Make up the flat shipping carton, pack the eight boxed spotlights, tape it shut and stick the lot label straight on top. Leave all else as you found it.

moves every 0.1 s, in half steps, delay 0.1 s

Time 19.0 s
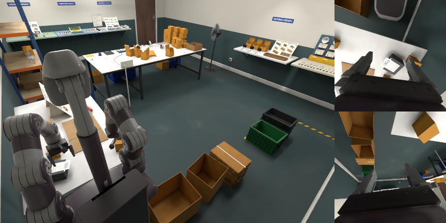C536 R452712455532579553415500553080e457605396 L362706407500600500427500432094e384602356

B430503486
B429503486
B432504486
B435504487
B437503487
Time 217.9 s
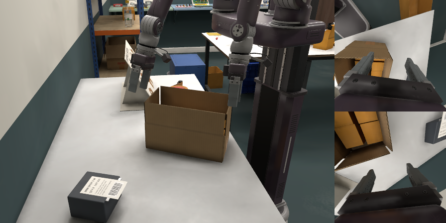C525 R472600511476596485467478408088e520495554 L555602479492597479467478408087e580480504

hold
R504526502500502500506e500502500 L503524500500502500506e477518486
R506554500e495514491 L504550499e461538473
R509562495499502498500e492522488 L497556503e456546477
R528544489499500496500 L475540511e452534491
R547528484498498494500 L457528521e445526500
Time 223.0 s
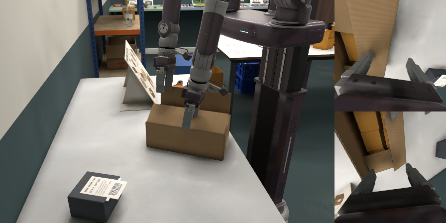C525 R497606524492598480466479408085e518485552 L519623488484598507466501406094e550501494

R525484529512500495500e507480499 L504514505
R538492541512500495500 L503518503
R559496565512500495500 L504522505
R566496567510500497500 L503522503
R570506572510500497500 L503524503
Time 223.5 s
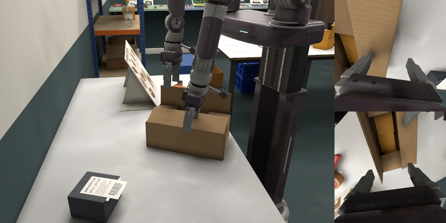C525 R506603534496599491466490407094e521479552 L520626490484598508466502406094e550504494

R572506575510500497500 L501520502
R577506577510500497500 L502512499
R572518562510500497500 L502506499
R559548523
R537560481
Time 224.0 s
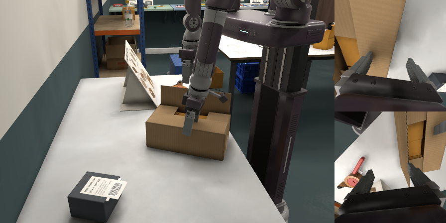C525 R525605552499600499466499406094e532479559 L520630490484598507466501406094e550507495

R512542456
R491524444
R483524441
R482536442
R484552453
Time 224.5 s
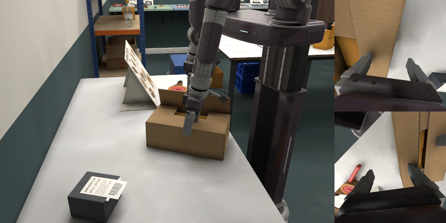C525 R528616542499600500466500406093e533490548 L520630490484598507466501406094e550508495

R488560468
R494560484
R499548496
R503526503
R502494506 L502486499
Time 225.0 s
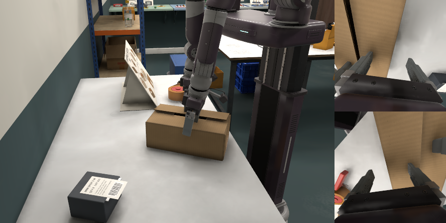C525 R525629533499600499466499406094e530503541 L520630490484598507466502406094e550508495

R502450506 L502446499
R504422505 L500420500
R503424503 L503422503
R502436506 L503432503
R503446510 L501440502
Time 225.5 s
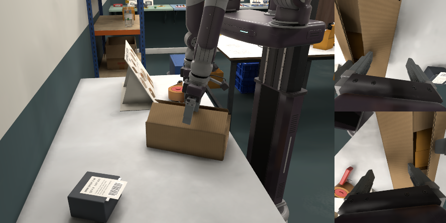C525 R525617532499600500466499406094e530491540 L520616490483598506466500406094e551494495

R505468509 L501462504
R504490507 L503486503
hold
hold
R501498502
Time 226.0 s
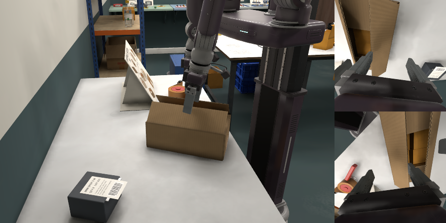C525 R525609534499600500466500406094e531483541 L520608489483598506466500406094e551486495

hold
R503498503500500500500
Le488496495
L500498503e479494491
Le479496491
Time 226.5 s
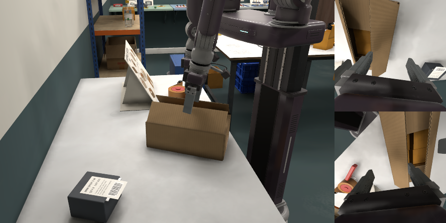C525 R525609534499600500466500406094e531483541 L520608490483598506466500406094e550486495

Le482496492
hold
Le485498492
L503498503e481496490
Le481496490
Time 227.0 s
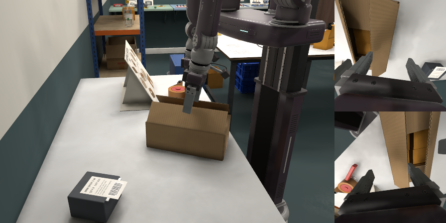C525 R525609534499600500466500406094e531483541 L520608490483598506466500406094e546484493

hold
Le486498493
R500498503498496501476 L501498502501498502500e484496493
R496494511498482501500 L498494504502486506500e493496495
R493490522497468503500 L494490505503474513500
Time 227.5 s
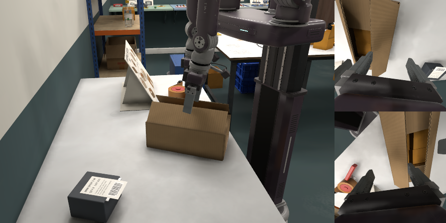C525 R525609534499600500467499406079e531483541 L520608490483598506466500406094e542483491

R492488528497462503500 L491486505505468515500
R491486532497456505500 L487482503504462517500
R486482539498444507500e495486544 L479478503505450522500e505498503
R480480544497432508500 L467470502508440525500
R478480545498430510500e482482537 L452466502511440528500e507488526
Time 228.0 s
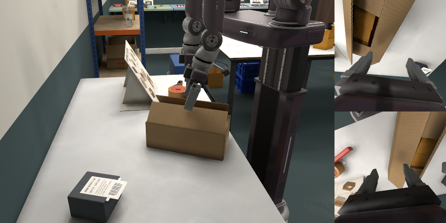C525 R522605540495600496507496400070e531480552 L516604490467594502500502400094e544481493

R475480548501428510500e470478523 L437460504512440529500e505490533
R473482545502428511500 L426456506516440528500e499488538
R464480544503428513500 L428464512517446517500
R457478545506430516500 L454486524515464493500
R457480545507438515500 L482502531510486475500
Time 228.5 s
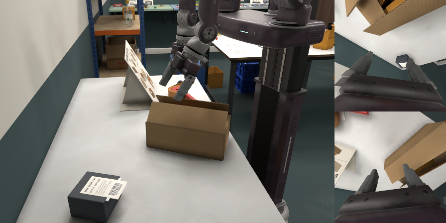C525 R513600551490599490568500427070e525474563 L499595491449585490551521416094e544478502

R468484543508456509500 L498504525506504474500
R479486537508470503500 L504504517503512476500
R485488534508476501500 L505504512500516479500
R484486540510478499500 L502502511497520479500
R486478567512488490500 L489496515494536481500
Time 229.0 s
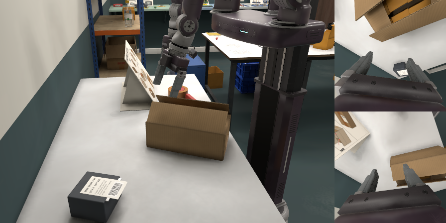C525 R505596562487599491592508461070e520470572 L497596497469595494554513417094e542477506

R484470595517498480500 L476490518493552482500
R462466612513490484500 L468486515493560482500
R431464620506476492500 L465482509493564482500
R417466621503462497500 L470482508494566481500
R420468619504452499500 L477486507497566481500
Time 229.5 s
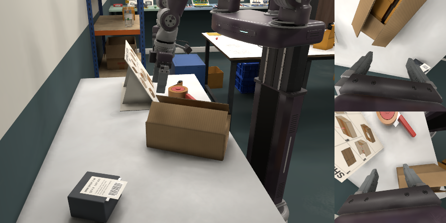C525 R495588586499600499597501476070e514464591 L490593500485599498511500401094e538479508

R435478611506442500500e494498542 L488496508498566483500e476520502
R456490596504438502500 L498504510500562484500
R478496561501456502500 L502506506499540490500
R495500522
R501498502503498500500
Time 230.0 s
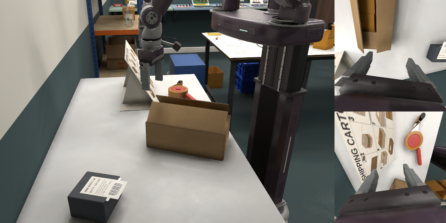C525 R480584612500600499597501524070e511464610 L487593503500600500457500410094e534484509

hold
L503498497500500500500
hold
L503498500
hold
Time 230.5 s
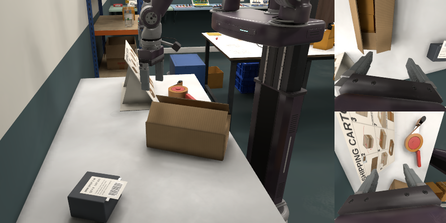C525 R480584613500600500597500525070e511464610 L487593502500600500457500410094e534484509

L504498499
R505498496 L506498498
L505498496
hold
hold
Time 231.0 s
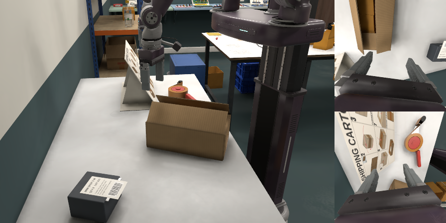C525 R480584612500600500597500525070e511464609 L487593502500600500457500410094e534484509

hold
B497501501
B489503503
B476506507
B463509511
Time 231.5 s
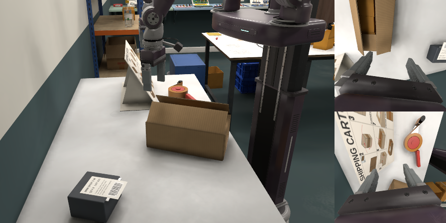C525 R483584612500600500597500526070e516464609 L491593502501600500458500409094e540484509

B453512514
B445514517
R504496499 B441514518
B442514518
B444514517
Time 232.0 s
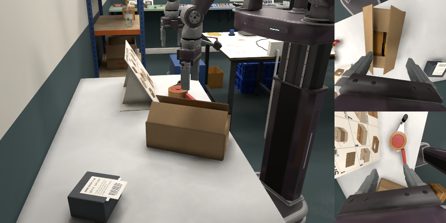C525 R509583611499600500595501531070e537464610 L524592502500600500463500407094e566483511

B450513515
B459510513
B471507509
B485504505
hold
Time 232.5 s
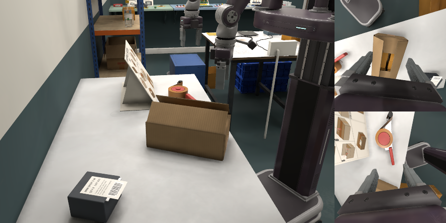C525 R530583611499600500594501535070e560464612 L550592503499600500467499406094e593484514

hold
hold
hold
hold
hold
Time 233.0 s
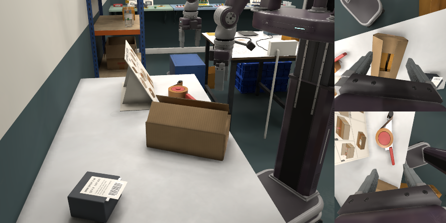C525 R529584611500600500593500535070e561464612 L549593502500600500467500405094e594484514

hold
hold
hold
hold
R506502500 L506502500
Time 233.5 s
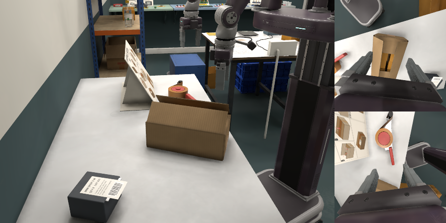C525 R529584611500600500593500536070e561464612 L548593502500600500467500405094e594484514

R506514500e500518500 L506514500e500520500
R503532500e500536500 L503532500e500538500
R502544499e499548498 L502546499e499548498
R502546499e496548498 L502548499e496548498
R502544499e496544498 L502544499e497546500
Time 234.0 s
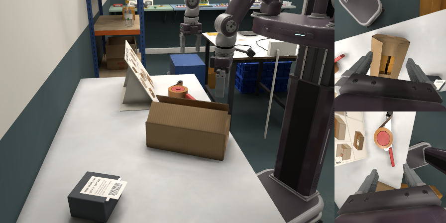C525 R529592611500600500593500535070e560471612 L549601502500600500467500406094e594491514

R503532500e502536499 L503530500e503536500
R504514499e506520500 L504514499e503522500
L504502499
hold
R503500500 L503500500
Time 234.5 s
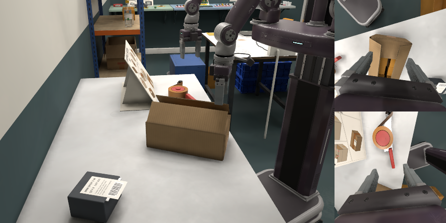C525 R529597611499600500594501535070e561478612 L549606502500600500467500406094e595498514

hold
R503502500
R503534500
R503578500
R501604502
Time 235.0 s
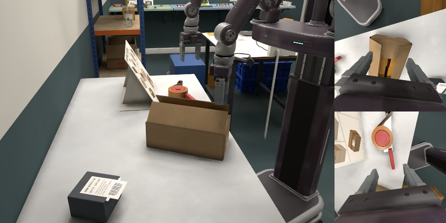C525 R529603611500600500593500535070e559481612 L549607502500600500467500406094e594498514

R503608503500502500500
R503606503
R504604502
R504568502
R504524502
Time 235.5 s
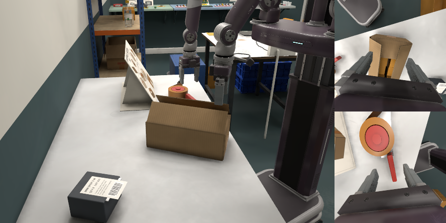C525 R529632612501600500594499535070e546505612 L549607502500600500467500406094e594498514

hold
hold
R503536500500500500486
R503574503
R502582506500498500500
